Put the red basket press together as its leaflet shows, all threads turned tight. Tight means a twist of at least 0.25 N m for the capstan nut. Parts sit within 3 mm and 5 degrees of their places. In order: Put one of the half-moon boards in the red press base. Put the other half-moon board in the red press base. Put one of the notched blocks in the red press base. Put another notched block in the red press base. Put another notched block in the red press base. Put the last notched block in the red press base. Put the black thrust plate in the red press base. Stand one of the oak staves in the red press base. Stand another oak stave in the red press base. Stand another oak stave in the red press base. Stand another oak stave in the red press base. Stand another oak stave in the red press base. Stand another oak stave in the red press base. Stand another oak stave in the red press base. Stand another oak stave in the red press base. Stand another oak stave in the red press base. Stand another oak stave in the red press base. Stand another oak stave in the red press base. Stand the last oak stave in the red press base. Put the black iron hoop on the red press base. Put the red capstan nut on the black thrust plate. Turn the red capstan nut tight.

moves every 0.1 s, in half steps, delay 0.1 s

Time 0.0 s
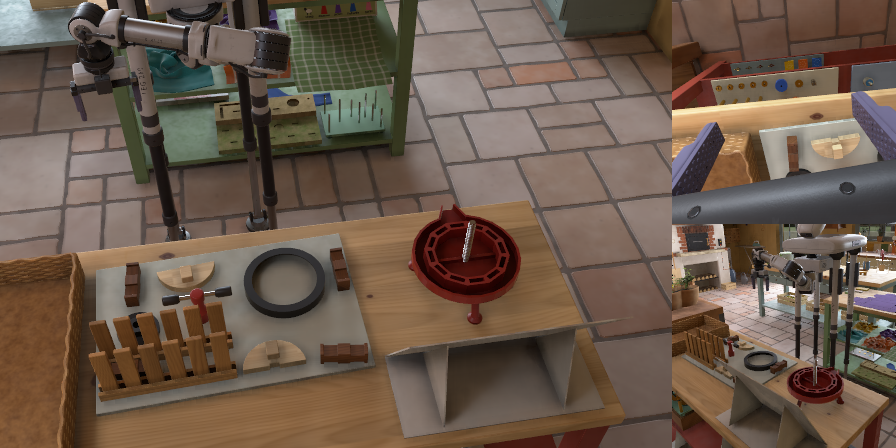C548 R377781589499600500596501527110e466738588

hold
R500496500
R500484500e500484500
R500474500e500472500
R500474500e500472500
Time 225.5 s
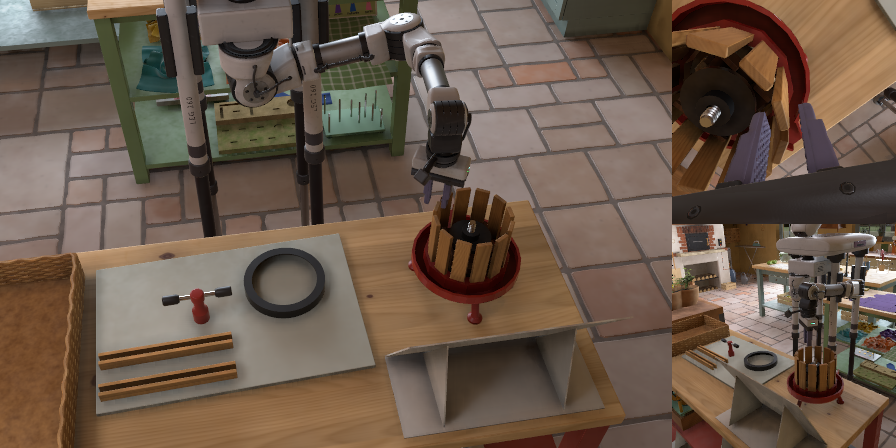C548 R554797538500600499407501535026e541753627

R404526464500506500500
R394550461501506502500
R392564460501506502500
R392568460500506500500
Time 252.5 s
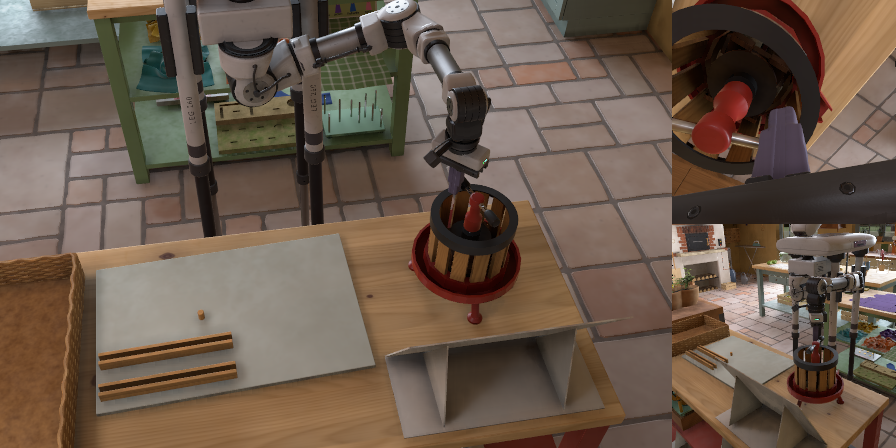C548 R570793545501600500415501553000e539747629

R614502493500458500500
R599502445500458500500
R570502409499458498500
R523502386499458498500
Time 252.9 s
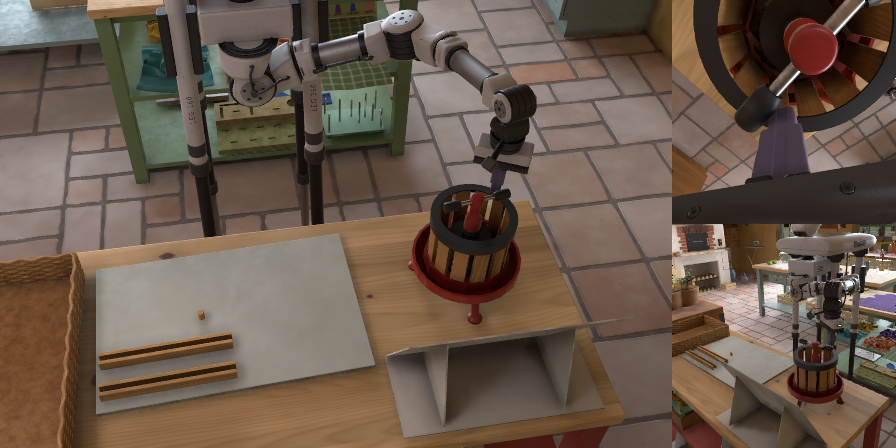C548 R590794536499600500403499524000e541749611

R476502386500458497500
R432500406500458497500
R400500442499458498500
R387502491499458498500
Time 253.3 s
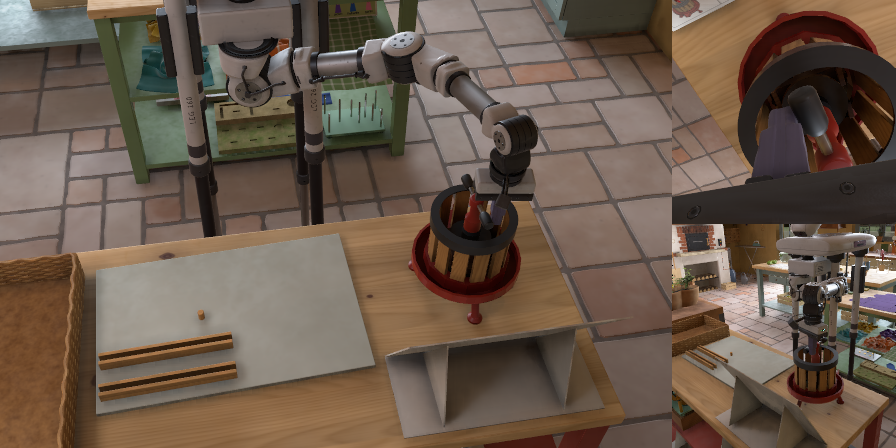C548 R578794517500600500400500493000e540748599

R392502539500458500500
R420502581500458500500
R456502606498458501500
R507502614500456503500
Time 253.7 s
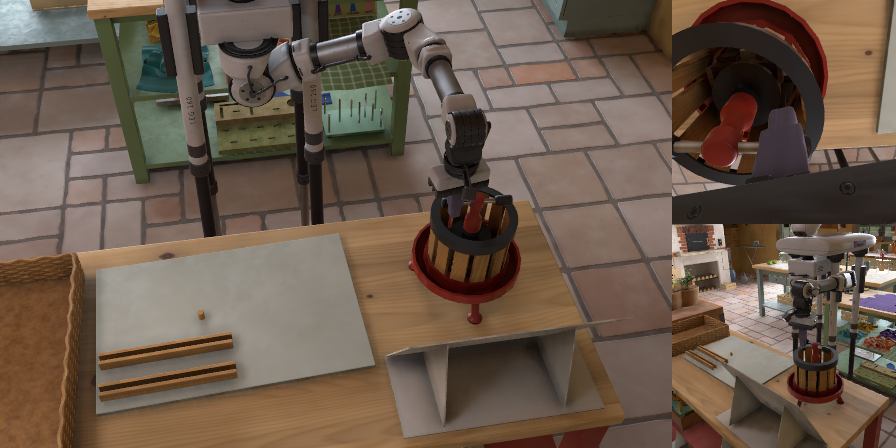C548 R562795531502600500407501463000e539743620

R551500604500456503500
R590500568501458502500
R612502527501458502500
R611502476500458500500
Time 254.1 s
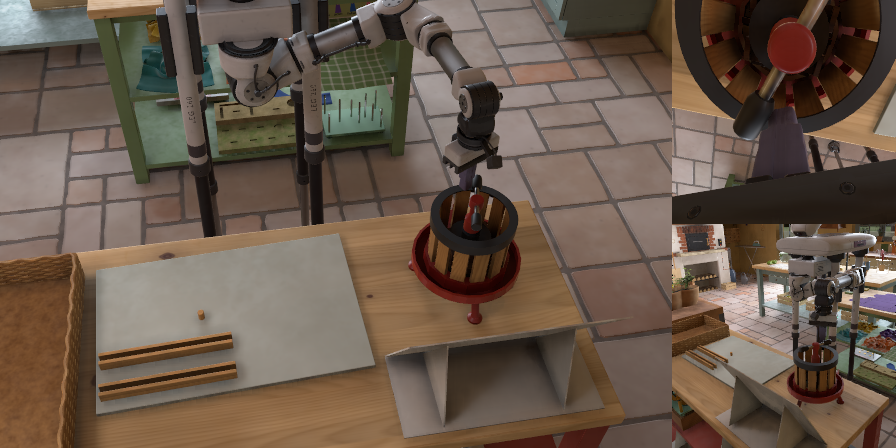C548 R578795546500600500423500436000e538744627

R593502434500458500500
R556500400500458497500
R513502386500458497500
R463502391500458497500
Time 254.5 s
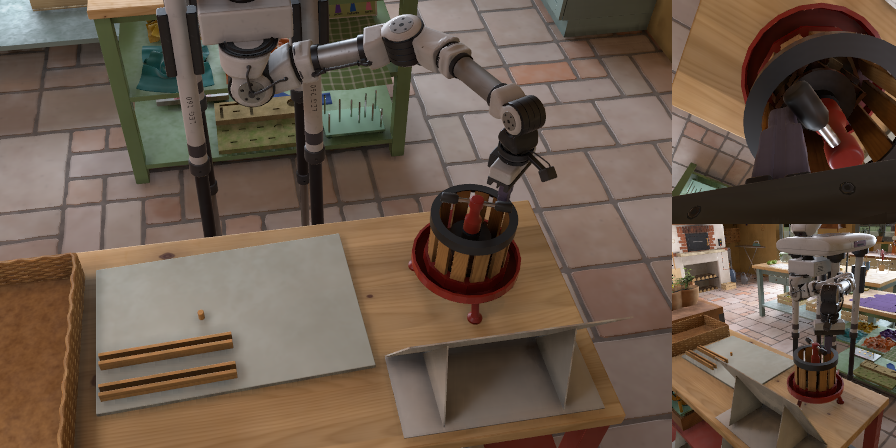C548 R590795528500600500446500416000e540746604

R422502413499458498500
R394502456499458498500
R386502504500458500500
R399502554500458500500e500480592
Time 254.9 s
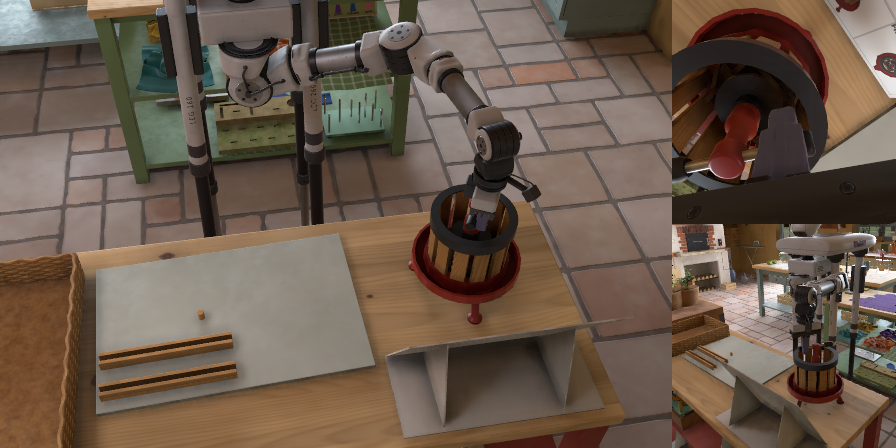C548 R571796518501600500474500403000e539742604

R427502590500458500500e501498613
R474502610498456501500e495502615
R515500613500456503500
R546500590500458503500
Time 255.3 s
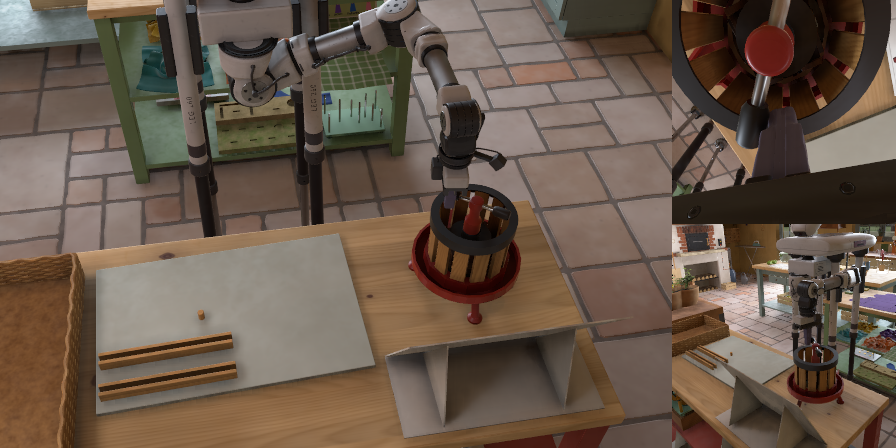C548 R564796539501600499506499400000e537741627

R555500559501462502500
R537502527501476502500
hold
hold
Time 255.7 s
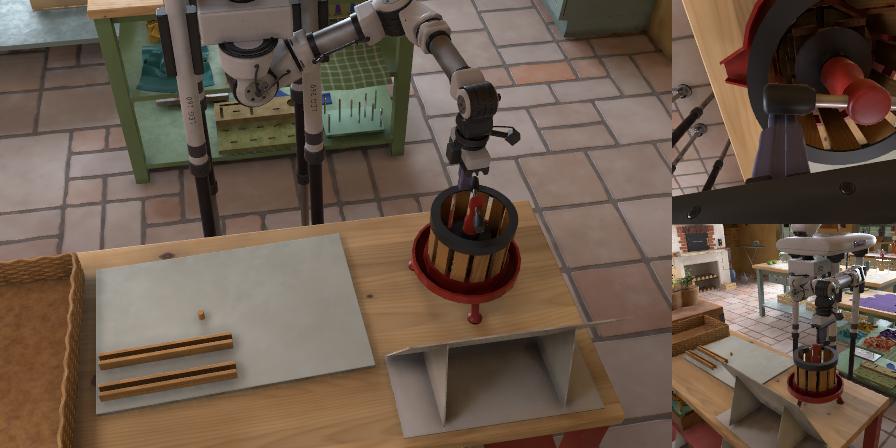C548 R571796546500600500524500403000e536741631

R500496500502500499500
R500484500500490500500
R502470499500478500540e499496498
R502460496500468500540e499492491
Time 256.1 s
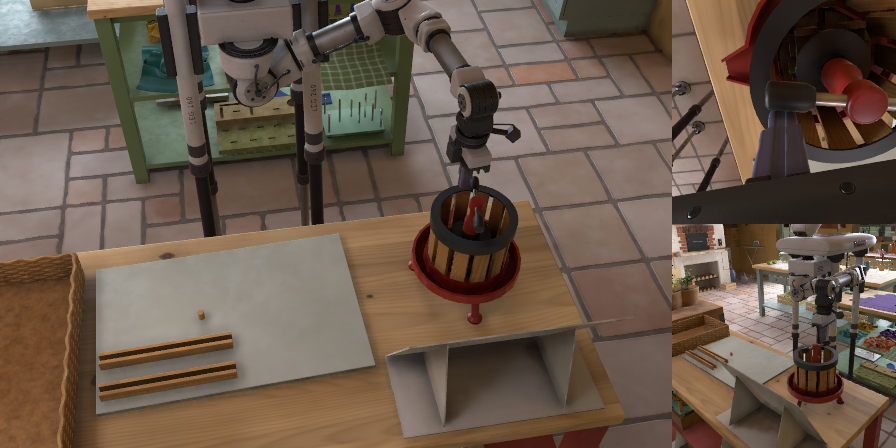C548 R571793547500600500531500405000e536740631

R503458488500462500540e498488484
R508468474499460498540e508502470
R513482461500462500540e512512459
R517494453500466500540e511508447
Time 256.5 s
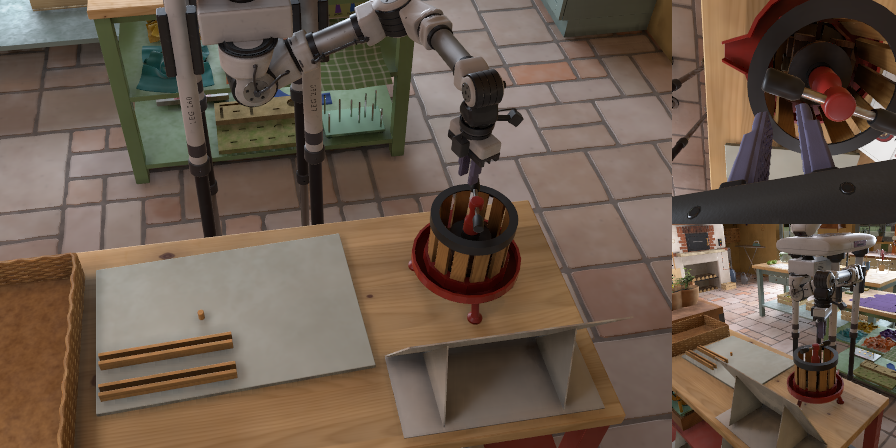C548 R573786542500600500556499417036e537740625

R518500450500472500540
R514506458500484500540
R511512467500496500535
R509524481
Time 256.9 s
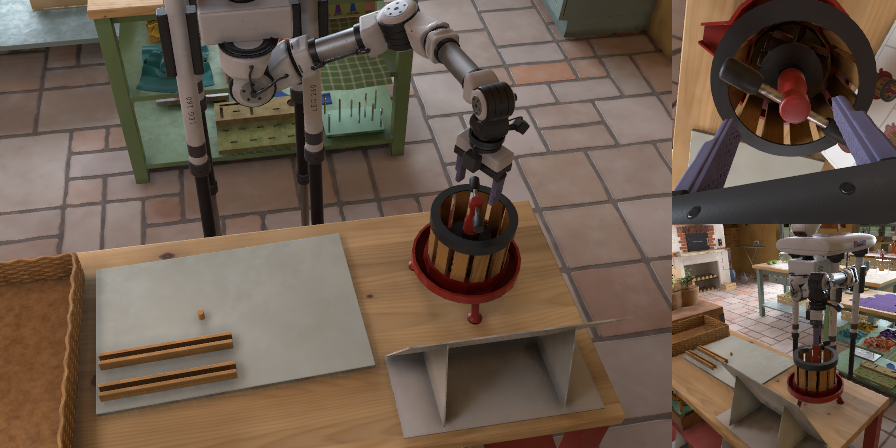C548 R576787533500600500566500425094e539741615

R504534492499500498500
R502540499
R500538500500506500500
R500524500500534500500
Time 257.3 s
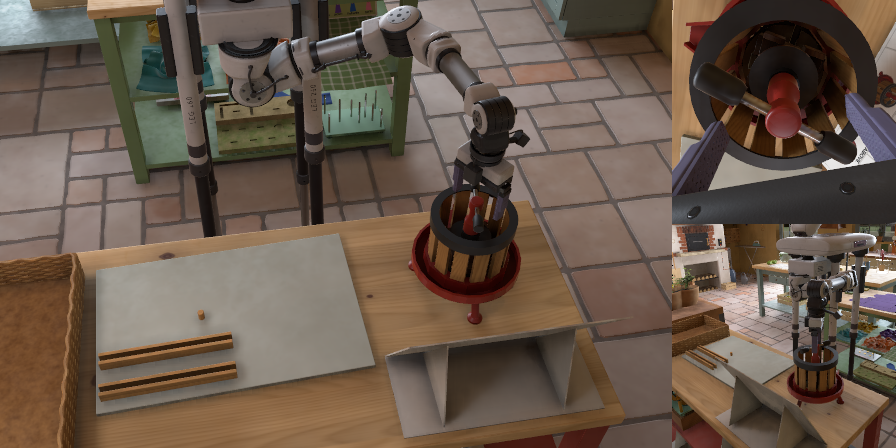C548 R576795532500600500565500424100e540745615

R500508500500562500500
R500500500500566500500
R500500500500558500500
R500500500500560500500
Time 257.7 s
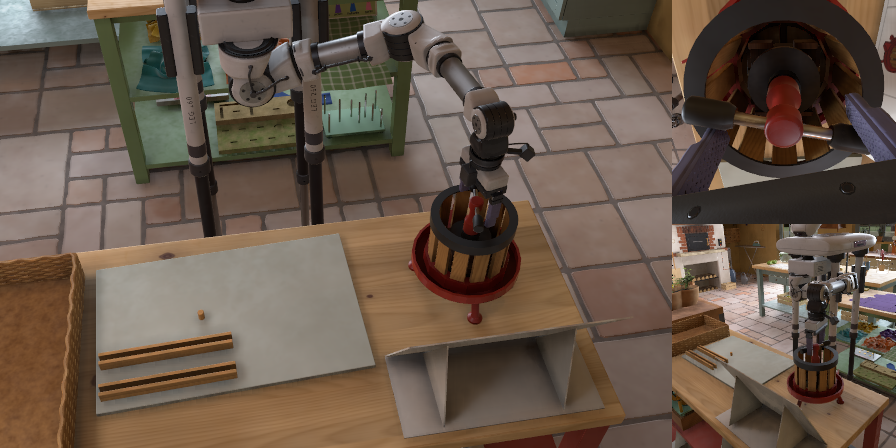C548 R576796532500600500527500404100e541747615

R500500500500566500500
R500500500500570500500e500498500
R500502500500570500500
R500502500502570499500
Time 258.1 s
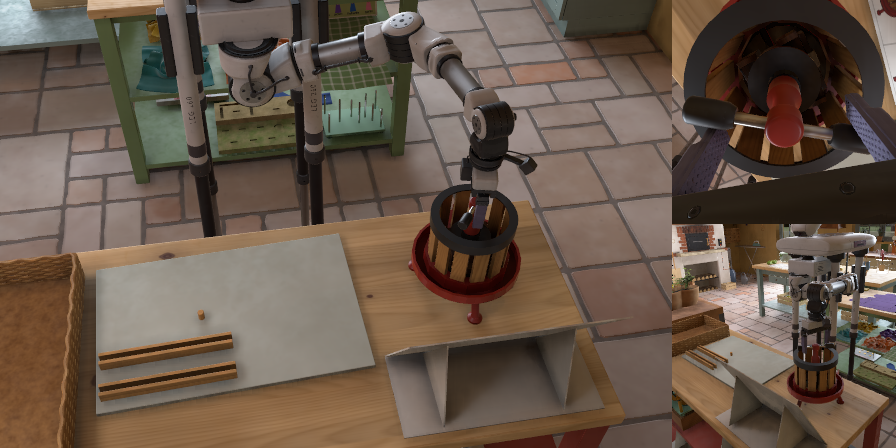C548 R576796532500600500478500402100e541747615

R500502500500570500500
R500500500500562500500
R500500500500552500500
R500500500500544500500
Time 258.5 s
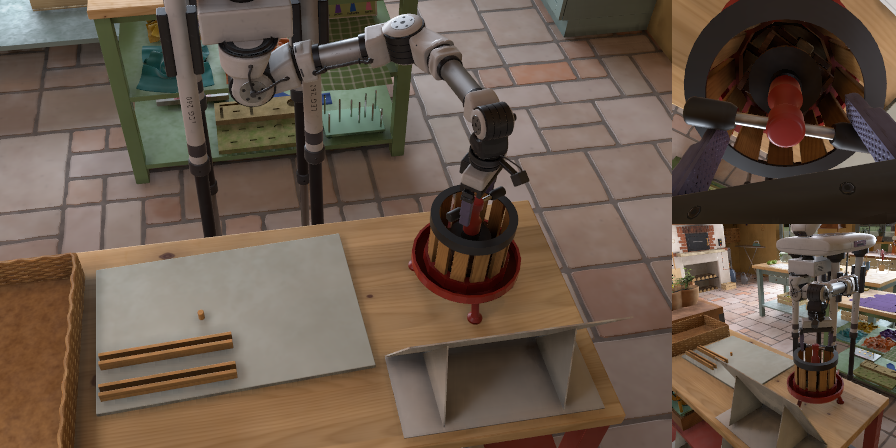C548 R576796532500600500438500422100e541749615

R500500500500538500500
R500500500500530500500
R500500500500524500500
R500500500500520500500
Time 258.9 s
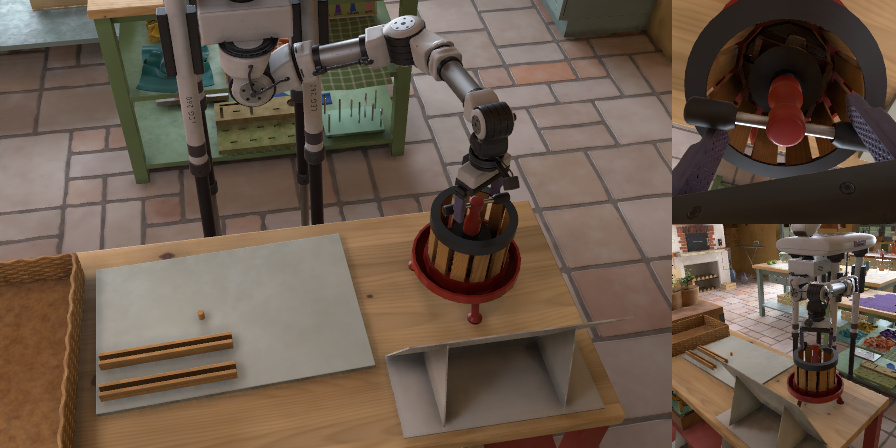C548 R576796532500600500421500438100e542750615

R500500500500518500500
hold
hold
hold
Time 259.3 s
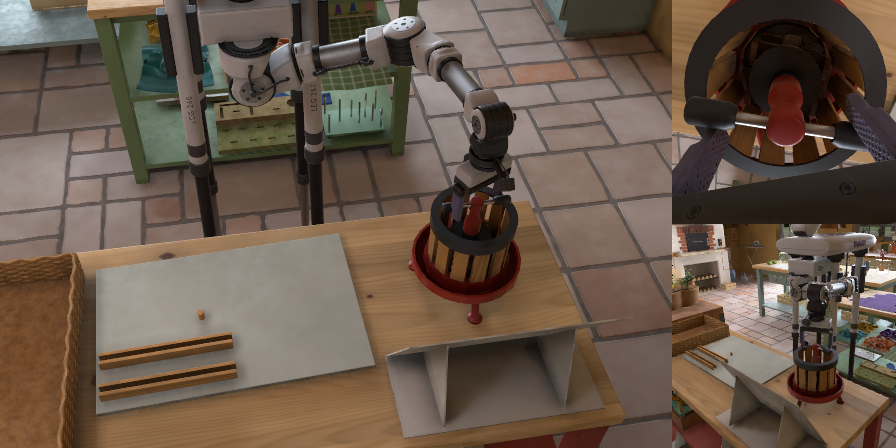C548 R576796532500600500417500444100e542750615

R500500500500510500500
R500500500500518500500
R500500500500514500500
hold
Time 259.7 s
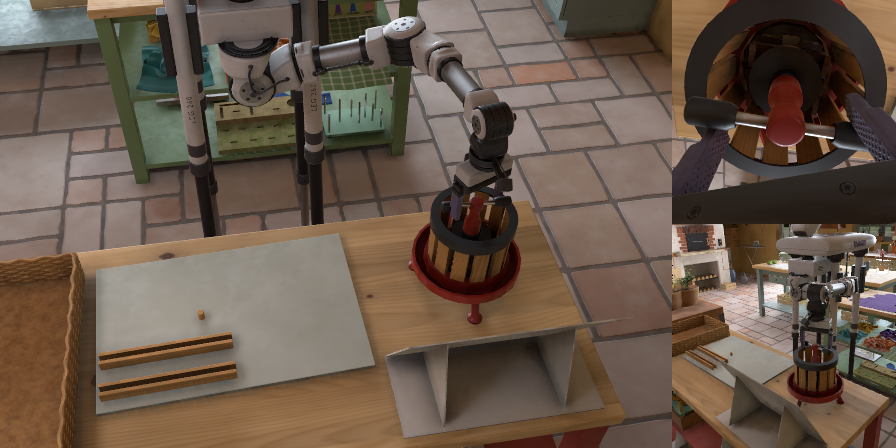C548 R576796532500600500413500450100e542751615

hold
R500476500
R498450501
R494420502
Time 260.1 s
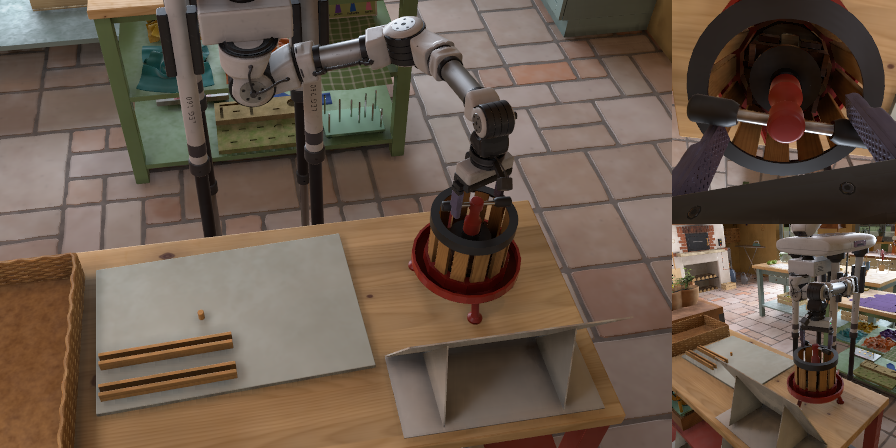C548 R576792532500600500413500451100e541748615

R489404505
R479404513
R470412520
R465434523
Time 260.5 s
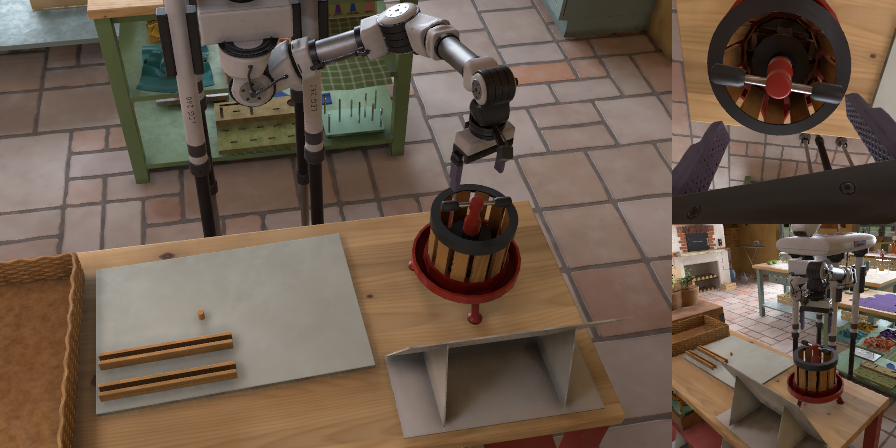C548 R572772534500600499413500451100e538739615

R467456522e494490519
R479480513e500504510
Re503506500
hold
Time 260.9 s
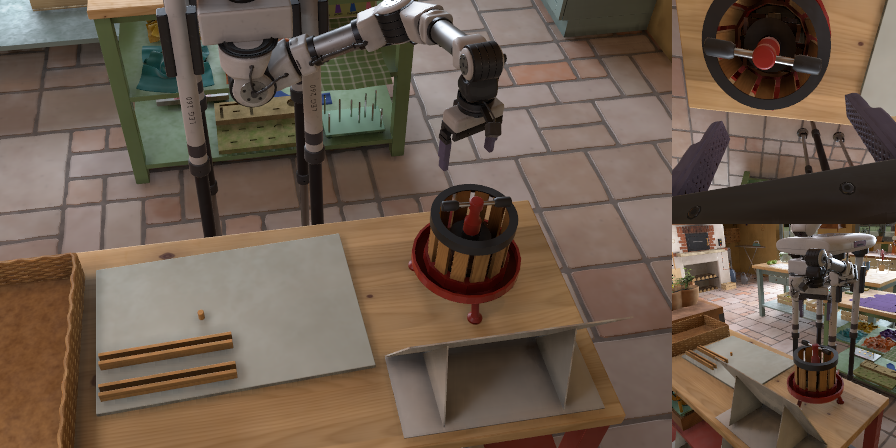C548 R568766537501600499413500451100e537738618

hold
hold
hold
hold
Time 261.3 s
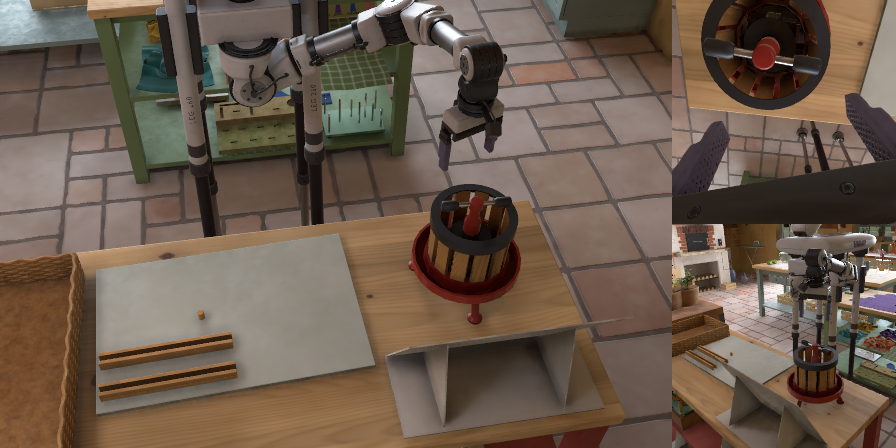C548 R568767537500600499413500451100e537738618

hold
hold
hold
hold
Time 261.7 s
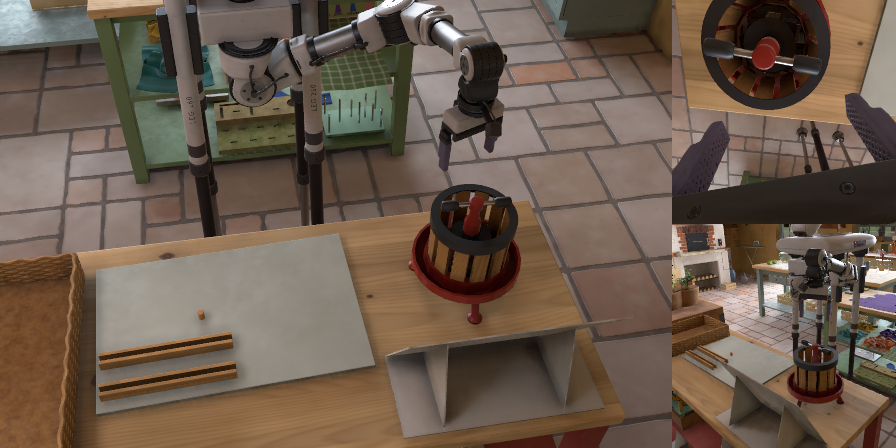C548 R568767537500600499413500451100e537738618

done
